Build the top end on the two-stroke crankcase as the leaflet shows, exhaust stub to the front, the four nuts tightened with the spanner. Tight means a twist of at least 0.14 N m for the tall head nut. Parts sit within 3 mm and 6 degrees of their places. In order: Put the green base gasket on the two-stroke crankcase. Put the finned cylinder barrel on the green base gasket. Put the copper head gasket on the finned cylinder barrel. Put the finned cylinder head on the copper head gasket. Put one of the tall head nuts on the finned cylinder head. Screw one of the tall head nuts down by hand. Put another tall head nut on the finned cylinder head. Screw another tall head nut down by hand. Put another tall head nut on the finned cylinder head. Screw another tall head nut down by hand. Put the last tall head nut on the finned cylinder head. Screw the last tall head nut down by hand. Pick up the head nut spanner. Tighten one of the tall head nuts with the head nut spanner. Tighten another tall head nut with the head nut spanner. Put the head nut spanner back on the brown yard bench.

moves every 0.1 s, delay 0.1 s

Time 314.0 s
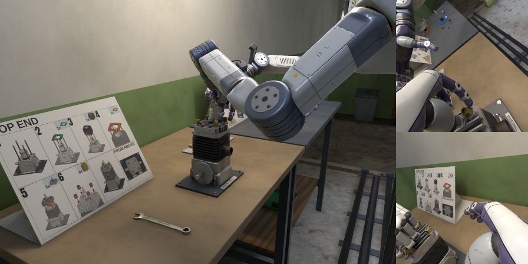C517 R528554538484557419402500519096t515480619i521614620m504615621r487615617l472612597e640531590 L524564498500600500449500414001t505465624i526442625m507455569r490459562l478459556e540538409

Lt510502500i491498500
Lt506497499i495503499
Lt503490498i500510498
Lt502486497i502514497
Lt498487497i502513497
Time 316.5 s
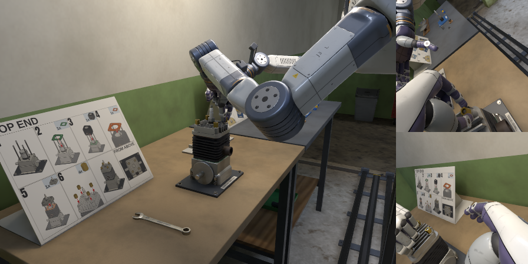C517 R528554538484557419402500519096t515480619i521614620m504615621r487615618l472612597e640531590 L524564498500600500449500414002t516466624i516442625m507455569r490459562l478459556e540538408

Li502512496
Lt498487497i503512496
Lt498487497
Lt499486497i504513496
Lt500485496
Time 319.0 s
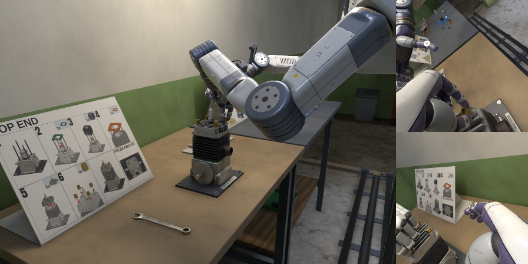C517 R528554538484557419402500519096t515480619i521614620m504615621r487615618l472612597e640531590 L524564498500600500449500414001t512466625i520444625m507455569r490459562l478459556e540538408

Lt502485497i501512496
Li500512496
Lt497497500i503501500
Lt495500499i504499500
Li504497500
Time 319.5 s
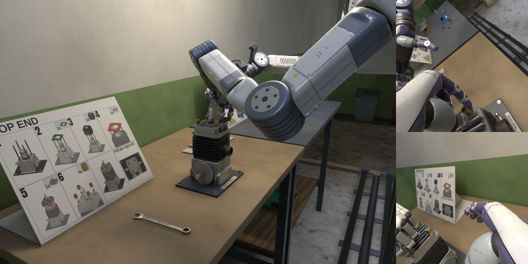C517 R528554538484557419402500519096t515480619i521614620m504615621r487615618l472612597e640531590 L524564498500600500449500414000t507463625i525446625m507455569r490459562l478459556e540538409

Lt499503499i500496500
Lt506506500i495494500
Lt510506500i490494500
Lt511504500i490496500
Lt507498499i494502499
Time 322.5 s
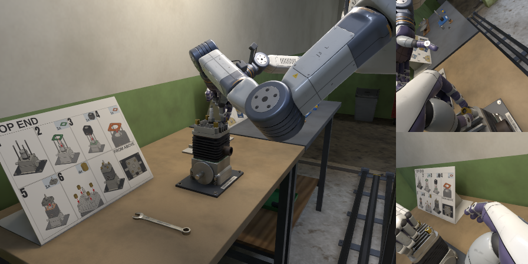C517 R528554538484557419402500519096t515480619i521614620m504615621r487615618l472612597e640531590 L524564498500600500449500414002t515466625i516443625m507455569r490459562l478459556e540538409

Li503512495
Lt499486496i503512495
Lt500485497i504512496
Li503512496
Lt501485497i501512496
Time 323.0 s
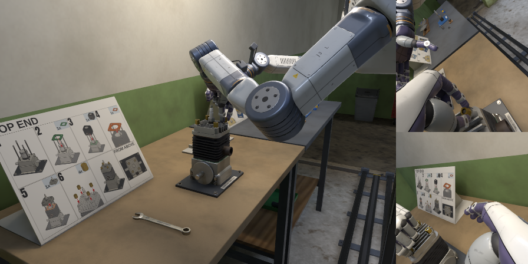C517 R528554538484557419402500519096t515480619i521614620m504615621r487615618l472612597e640531590 L524564498500600500449500414000t510465625i521445625m507455569r490459562l478459556e540538408

Lt503485497i499512496
Lt497498500i502500500
Lt495501500i504498500
Li504497500
L500501500t501504499i500495500
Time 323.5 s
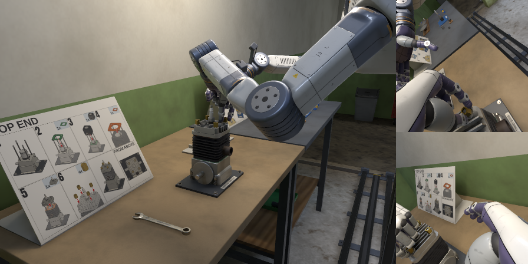C517 R528554538484557419402500519096t515480619i521614620m504615621r487615618l472612597e640531590 L524564498500600500449500414000t504463625i526445625m507455569r490459562l478459556e540538409

Lt507506499i494494500
Lt511506500i489494500
Lt511503500i491498500
Lt507497499i495503499
Lt503490498i500510498
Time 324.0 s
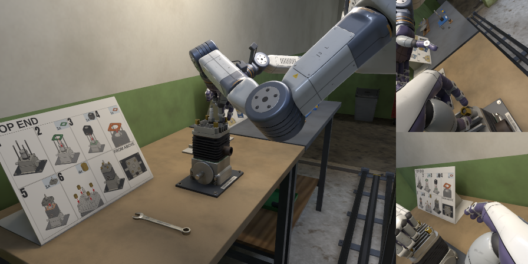C517 R528554538484557419402500519096t515480619i521614620m504615621r487615617l472612597e640531590 L524564498500600500449500414007t515469624i516438625m507455569r490459562l478459556e540538408

Lt501486497i502514497
Lt498487497i502513497
hold
Lt498488497
Lt499487496i503512495
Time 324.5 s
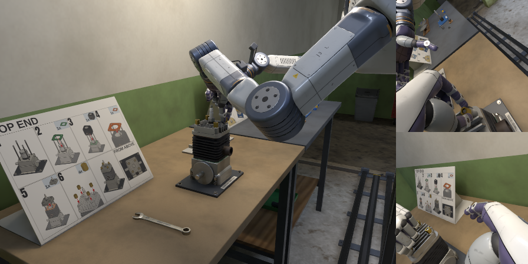C517 R528554538484557419402500519096t515480619i521614620m504615621r487615617l472612597e640531590 L524564498500600500449500414001t514466624i517443625m507455569r490459562l478459556e540538408

Lt499486496
Li503513495
Lt500485497
Li501513496
Lt502485497
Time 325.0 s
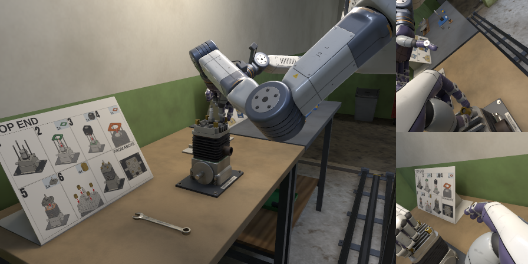C517 R528554538484557419402500519096t515480619i521614620m504615621r487615618l472612597e640531590 L524564498500600500449500414000t510464625i521445625m507455569r490459562l478459556e540538408

Lt497497500i503502500
Lt496499500i504499500
Lt496501500i505498500
Lt499503499i501496499
Lt504505500i496494500
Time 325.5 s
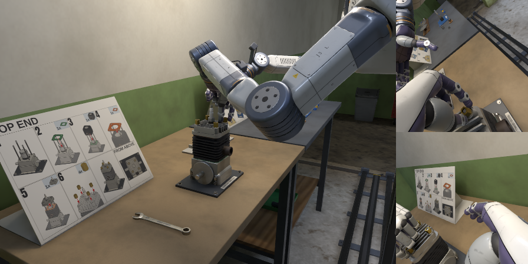C517 R528554538484557419402500519096t515480619i521614620m504615621r487615617l472612597e640531590 L524564498500600500449500414000t504464625i527445625m507455569r490459562l478459556e540538408

Lt510506500i491494500
Lt512505500i490496500
Lt508500499i493501499
Lt504493498i498507498
Lt501487497i501513497
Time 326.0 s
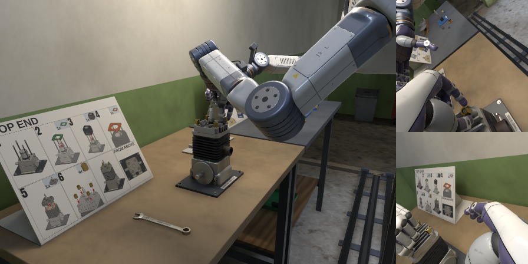C517 R528554538484557419402500519096t515480619i521614620m504615621r487615618l472612597e640531590 L524564498500600500449500414006t516469624i516439624m507455569r490459562l478459556e540538408

Lt501486497i502513497
Lt498488497i502512497
Li502512496
Lt498487497i503512496
Li503512496
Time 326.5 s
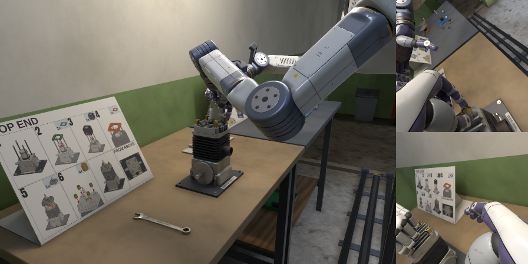C517 R528554538484557419402500519096t515480619i521614620m504615621r487615618l472612597e640531590 L524564498500600500449500414002t514466624i516443625m507455569r490459562l478459556e540538408

Lt499486497i503513496
Lt500485496i502513496
Li502513496
Lt502485497
hold
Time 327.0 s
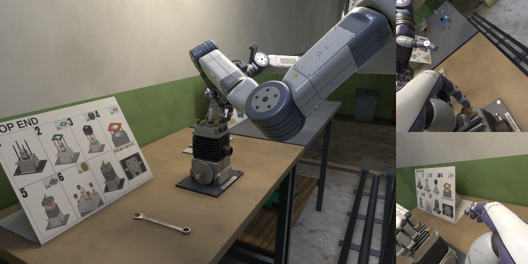C517 R528554538484557419402500519096t515480619i521614620m504615621r487615618l472612597e640531590 L524564498500600500449500414000t509464625i522445625m507455569r490459562l478459556e540538408

Lt496498500i503500500
Lt495501500i505498500
Lt497502499i504497499
Lt502504500i498495500
Lt508506500i492494500
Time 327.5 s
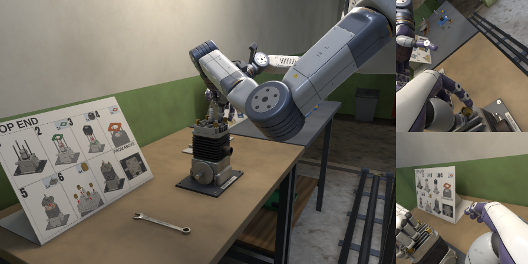C517 R528554538484557419402500519096t515480619i521614620m504615621r487615617l472612597e640531590 L524564498500600500449500414000t504464624i527444625m507455569r490459562l478459556e540538408

Lt511505500i489495500
Lt510502500i492498500
Lt506496499i497504499
Lt502489498i500511498
Lt501486497i502514497
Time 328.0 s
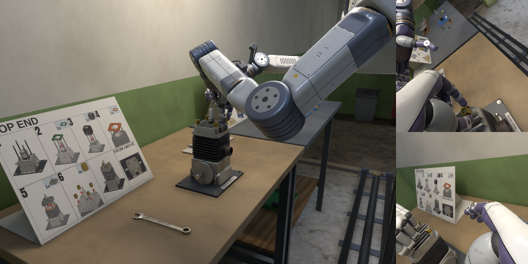C517 R528554538484557419402500519096t515480619i521614620m504615621r487615618l472612597e640531590 L524564498500600500449500414004t516467624i516441625m507455569r490459562l478459556e540538408

Lt498487497
Li502512496
Lt498487496i502512495
Li503512495
Lt499486496
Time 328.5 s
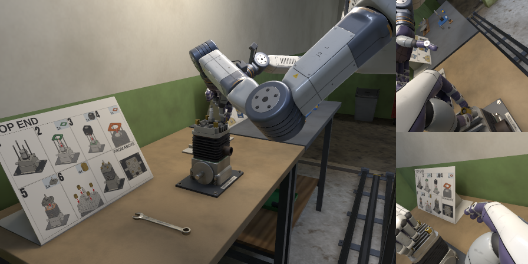C517 R528554538484557419402500519096t515480619i521614620m504615621r487615618l472612597e640531590 L524564498500600500449500414001t514466625i517443625m507455569r490459562l478459556e540538408

Lt499485496i503513496
hold
Lt501485497i501513496
hold
Lt497497500i503501500
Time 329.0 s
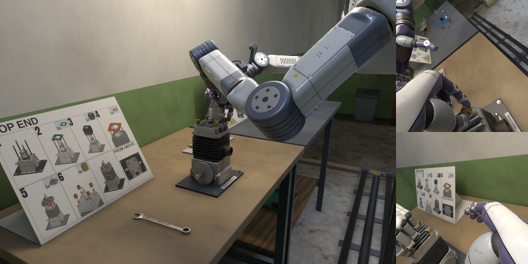C517 R528554538484557419402500519096t515480619i521614620m504615621r487615618l472612597e640531590 L524564498500600500449500414000t509464625i522445625m507455569r490459562l478459556e540538408

Lt495500499i505499499
Li505498499
Lt500503500i501496500
Lt506506500i495494500
Lt511506500i490494500
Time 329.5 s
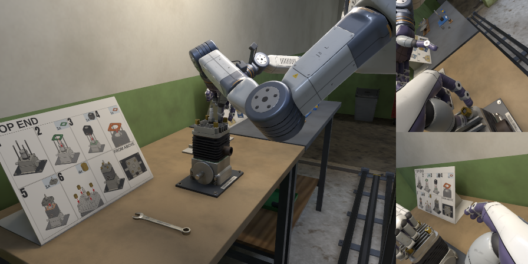C517 R528554538484557419402500519096t515480619i521614620m504615621r487615618l472612597e640531590 L524564498500600500449500414001t505465624i527443625m507455569r490459562l478459556e540538408

Lt511504500i490496500
Lt507499499i494502500
Lt503492498i499509498
Lt501486497i501514497
Lt498487497i502513496
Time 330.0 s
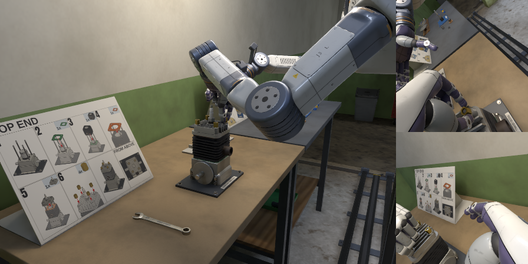C517 R528554538484557419402500519096t515480619i521614620m504615621r487615618l472612597e640531590 L524564498500600500449500414003t516467624i516441625m507455569r490459562l478459556e540538408

hold
Lt498487497
Lt499487497i503512496
Lt499486497
Li503513496
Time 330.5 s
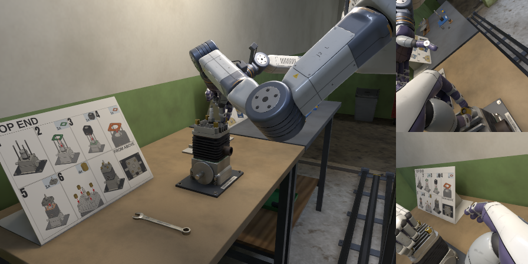C517 R528554538484557419402500519096t515480619i521614620m504615621r487615617l472612597e640531590 L524564498500600500449500414001t513465625i518443625m507455569r490459562l478459556e540538408

Lt500485496i502513496
Lt501485497i502513496
L500501501
Lt498497500i503502500
Lt497499500i504499500
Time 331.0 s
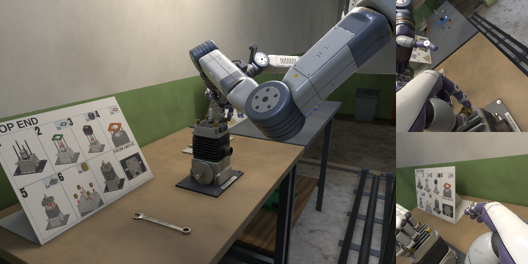C517 R528554538484557419402500519096t515480619i521614620m504615621r487615617l472612597e640531590 L524564498500600500449500414000t507463625i523446625m507455569r490459562l478459556e540538408

Lt496501500i505498500
Lt498502499i502496499
Lt504505499i497494500
Lt509506499i491494500
Lt512505500i489495500
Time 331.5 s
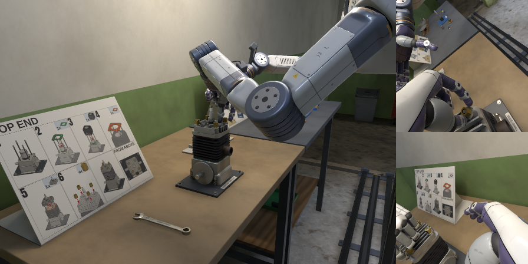C517 R528554538484557419402500519096t515480619i521614620m504615621r487615617l472612597e640531590 L524564498500600500449500414003t506466624i525441625m507455569r490459562l478459556e540538409

Lt509501500i492500500
Lt505494499i497506499
Lt502488498i501512498
Lt501486497i502514497
Lt498487497i502512496
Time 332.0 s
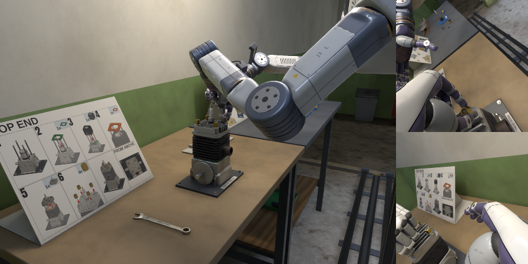C517 R528554538484557419402500519096t515480619i521614620m504615621r487615617l472612597e640531590 L524564498500600500449500414002t517466624i516442625m507455569r490459562l478459556e540538409

Li502512496
Lt498487496i503512495
Lt498486496
Li503512495
Lt500485497i503512496
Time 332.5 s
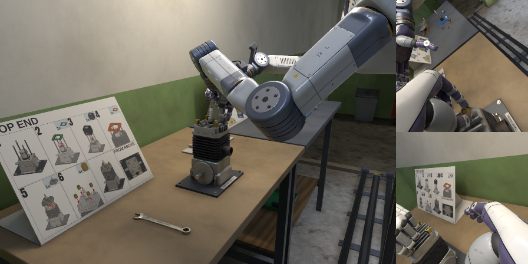C517 R528554538484557419402500519096t515480619i521614620m504615621r487615618l472612597e640531590 L524564498500600500449500414001t513466625i518443625m507455569r490459562l478459556e540538408

Lt500485497i502513496
Lt500485497i501513496
hold
Lt501490498i500508497
Lt496495499i502503499
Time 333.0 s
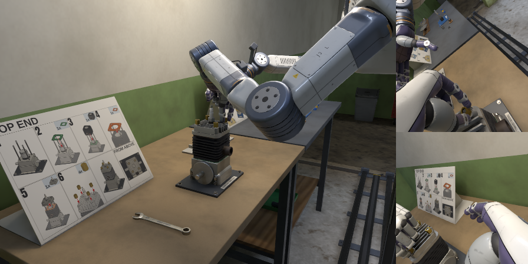C517 R528554538484557419402500519096t515480619i521614620m504615621r487615618l472612597e640531590 L524564498500600500449500414000t510465626i523446625m507455569r490459562l478459556e540538408

Lt493499499i505497500
Lt494501498i503495500
Lt500503499i499494500
Lt507505499i494494500
Lt510505500i490495500
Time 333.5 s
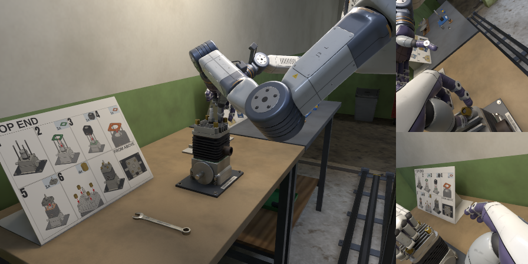C517 R528554538484557419402500519096t515480619i521614620m504615621r487615617l472612597e640531590 L524564499500600500449500414002t505466624i525442625m507455569r490459562l478459556e540538409

Lt499500500i501500500
Lt500500501i499499501m500501502r500500501
Lt504500500i496498501m499501505r500500502l501502503
hold
Lr500500502l500501503
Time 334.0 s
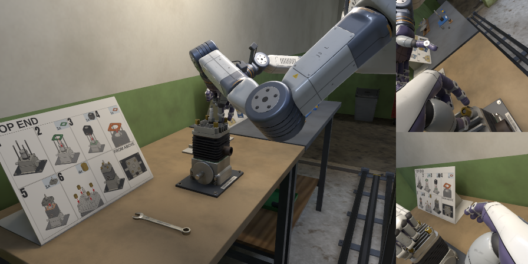C517 R528554538484557419402500519096t515480619i521614620m504615621r487615618l472612597e640531590 L524564498500600500449500414006t512469625i518437626m506456572r490459564l479460557e540538409

Rt500501501i500498501m500499501r500495501l500499501 Lr500500502
Rt500504503i501495503m501497502r500468502l501485508 Ll500500501
Rt501508504i502493504m502494503r501435481l504451507
Ri502494503m502493503r503435455l507431482
Rt500505502m502495503r503462451l505446457
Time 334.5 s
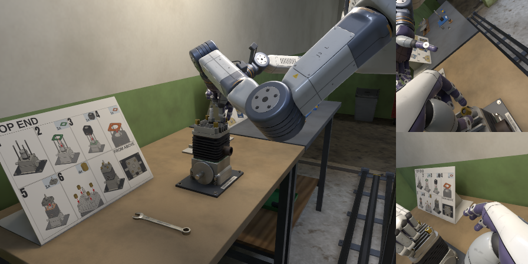C517 R528554538484557419402500519096t515485622i523609623m505610623r487563611l474578607e640531590 L524564498500600500449500414007t515469624i516437626m506456574r490459566l478461560e540538408

Rr502489468l504475460
Rl501497477
Rr500499496
Rt500509502i500486502m500490500r500500498l500501496 Lt500504500i499497500
Rt500512501i500484501m500488499
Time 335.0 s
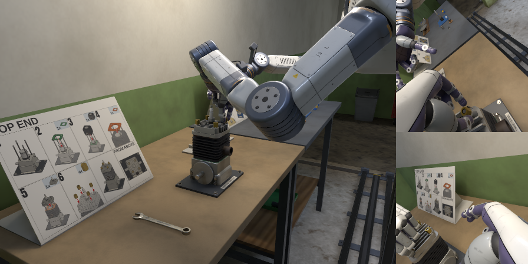C517 R528554538484557419402500519096t515488623i523606624m507606626r490540567l479539561e640531590 L524564498500600500449500414007t515469624i516437626m506456574r490459566l479461560e540538408

Rt500512501i500486501m500489500 Lt500503500
Rt500510500i500489500m500488500
Rt500511500i500488500m500488500
Rt500511500i500489500m500488500
Rt500511500i500489500m500488500
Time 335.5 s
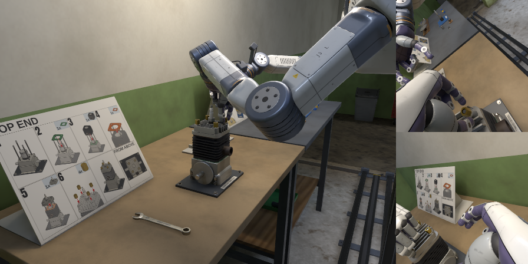C517 R528554538484557419402500519062t515507625i523582626m507586625r490540567l478539560e640531590 L524564498500600500449500414012t515473624i515434626m506456574r490459566l479461560e540538408

Rt500510500i500488500m500488500
Rt500510500i500488500m500488500
Rt500510500i500494500m500489500
Rt500510500i500496500m500495500
Rt500504500m500496500
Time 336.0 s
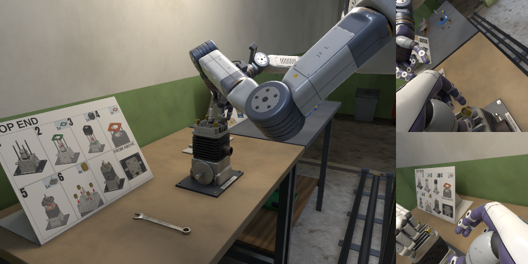C517 R528554538484557419402500519030t515522625i523567626m507568625r490540567l478539560e640531590 L524564498500600500449500414012t515473624i515434626m506456574r490459566l479461560e540538409

Rt500504500
Rt501504499i500497499m500496499r500500499
Rt500502500i501500500m500499500 L500497500
Rt500501500i500501500 L500489500
L500483500
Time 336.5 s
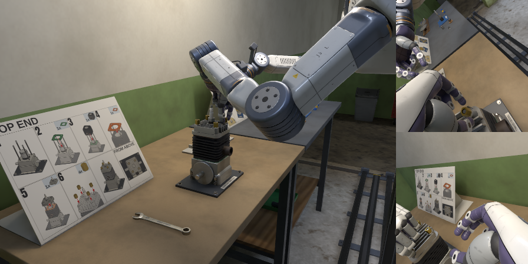C517 R528554538484557419402500519021t515528624i524564625m507565625r490540566l478539559e640531590 L524563498500600500449500414012t515473624i515434626m506456574r490459566l479461560e540537409

L500482500
L500485500
hold
hold
L500500500
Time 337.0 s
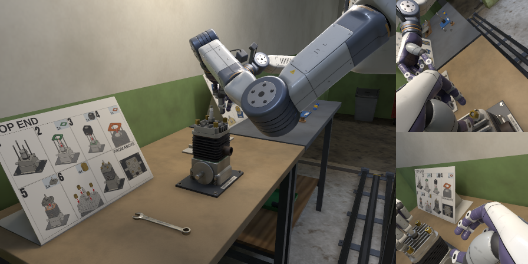C517 R528554538484557419402500519022t515528625i523566626m507565625r490540566l478539559e640531590 L524557498500600500449500414012t515473624i515434626m506456574r490459566l479461560e538535409

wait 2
Lt500503501i500495501
Lt500513502i499484502
Lt500527501i500471500
Lt500533498i500468497
Lt500527497i500476496
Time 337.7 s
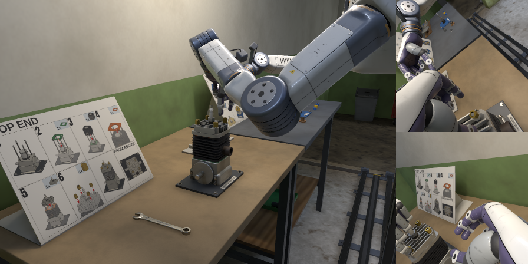C517 R528554538484557419402500519022t515528625i523566626m507565625r490540566l478539559e640531590 L524557498500600500449500414050t515497626i515407627m506456574r490459566l479461560e538535409

hold
Li500496499
hold
Lt500494501i500503501
L498492497t500489502i500511502
L495481493499500501500t500486501i500511502
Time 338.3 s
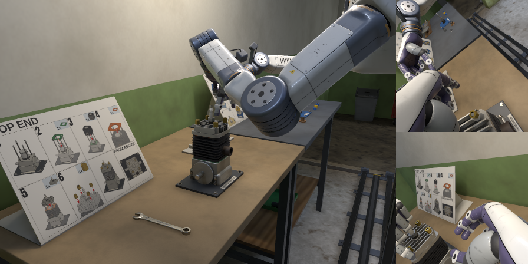C517 R528554538484557419402500519022t515528625i523566626m507565625r490540566l478539559e640531590 L524556498500600500448500414063t515506624i515399625m506456574r490459566l479461560e538535409

L486479481t500488497i500513498
L478485467498500501500t500490493i500510493
L471493457t500490486i500511487
L469497454t501490485i501511484
L468499454499500500500t501489489i501510489
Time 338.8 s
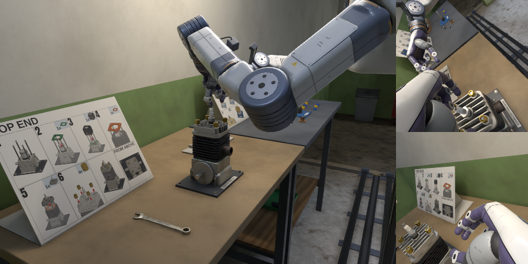C517 R528554538484557419402500519022t515528625i523566626m507565625r490540566l478539559e640531590 L512549482499600498449498414034t516487612i515420613m506456574r490459566l479461560e535530399

L469500454498500501500t502488494i502510495
L468500455t501491498i501509499
L469501454498499501500t501492499i501505500
L469507455498499501500t500495500i500505500
L471515457498500501500t499504499i500502499
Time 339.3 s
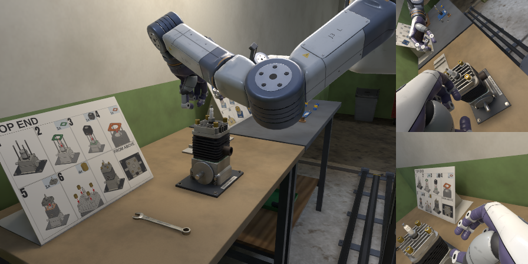C517 R528554538484557419402500519022t515528625i523566626m507565625r490540566l478539559e640531590 L496550459497600496450495414014t517473607i517431608m506456574r490459566l479461560e535524387

L475528464498500501500t499504500i500503500
L480539471498500501500t500499500
L485548478498500501500t501497500
L487551481498500501500t501496500i500501500
L488552483t500499499i500503499
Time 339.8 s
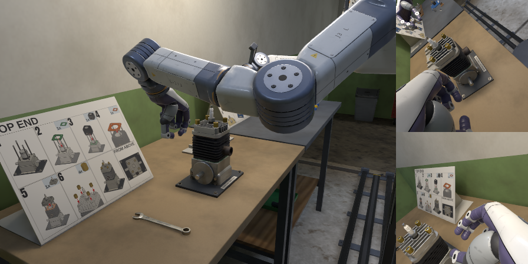C517 R528554538484557419402500519022t515528625i523566626m507565625r490540566l478539559e640531590 L486570445496600493450492414013t517473606i517434608m506456574r490459566l479461560e538526384

L488552483498500501500t500499500i500501500
L488552483i500502499
L488550483499500502500t500499500i500499500
L489548484499500502500t500499500
L490545485
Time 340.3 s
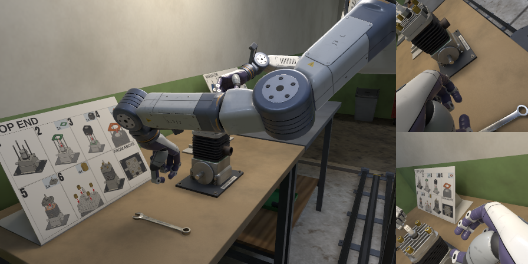C517 R528554538484557419402500519022t515528625i523566626m507565625r490540566l478539559e640531590 L480595436495599491450490414011t517472606i518435608m506456574r490459566l479461560e539531389

L491538488498500501500
L492531490
L495519494
hold
L500501499500500501500
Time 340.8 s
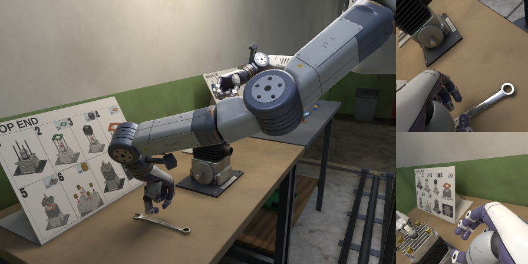C517 R528554538484557419402500519022t515528625i523566626m507565625r490540566l478539559e640531590 L477609431494599489450488414011t517471606i518434608m506456574r490459566l479461560e537531397

hold
L500500500
L499503501500499500500
L500513501500498500500
L500520500500498500500
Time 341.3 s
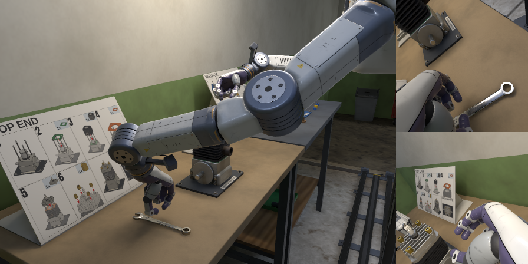C517 R528554538484557419402500519022t515528625i523566626m507565625r490540566l478539559e640531590 L477611431494599489451488414011t517471606i518434608m506456574r490459566l479461560e537531398

L500521500
L499515500
L500509500
hold
hold
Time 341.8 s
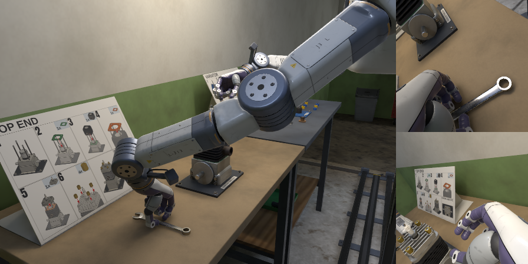C517 R528554538484557419402500519022t515528625i523566626m507565625r490540566l478539559e640531590 L477617432494599489452488413011t517471606i518434607m506456574r490459566l479461560e535531404

Lt500497500i500503500
Lt500495500i500505500
L500500500
Li500505500
Li500505500
Lt500499500
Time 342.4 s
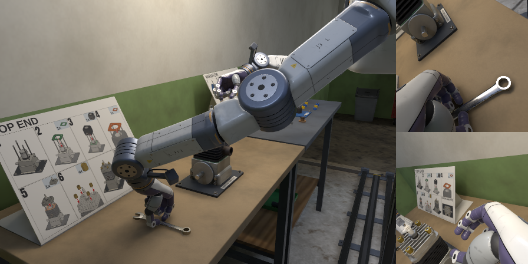C517 R528554538484557419402500519022t515528625i523566626m507565625r490540566l478539559e640531590 L477617431494599489452488413003t517467606i518440608m506457574r490459566l479461560e535531404

Lt501503500i501505500
Lt500501499i500501499
L500501500t501497498i501503498m500500499r500500498l500500499
L500502500t501493497i501505496m500500497r500500497l501500497
L500502500t501492497i501507497
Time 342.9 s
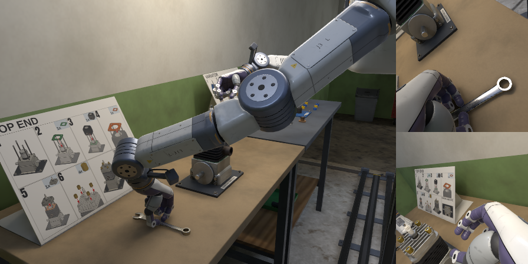C517 R528554538484557419402500519022t515528625i523566626m507565625r490540566l478539559e640531590 L477617431494599489452488413003t518467606i519443607m506456573r490459565l478461559e535531404

Lm500500497r500500497l501499497
L500502500m500500497r500500497l501500498
Lm500500497l500500498
Lm500500497r500500497l500500498
hold
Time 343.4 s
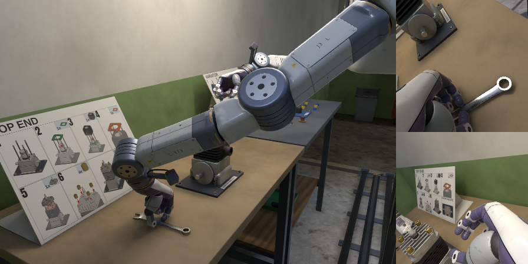C517 R528554538484557419402500519022t515528625i523566626m507565625r490540566l478539559e640531590 L477617431494599489452488413002t518467607i518443607m506456568r490459561l479461555e535531404

Lm500500497r500499497l500499498
hold
Lm500500497r500499498l500499498
hold
L499499500
